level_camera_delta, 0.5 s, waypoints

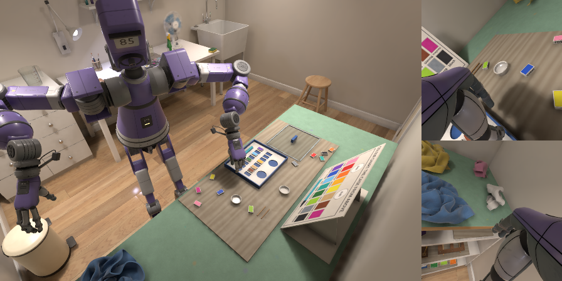R -574 667 421, 0 100 0, 10 0 -100, 96, tips 15 -12 123, 21 106 124, 4 106 125, -13 107 122. L 89 791 727, 1 100 0, -32 0 95, 22, tips 15 -21 124, 15 -72 125, 6 -44 74, -10 -40 66. Base. Camera 854, -2 65 76, 100 3 0

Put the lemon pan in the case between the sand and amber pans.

R500500500t500500500i500500500r500500500 L398507481500569500499t500500500i500500500m500500500r500500500 B500500500
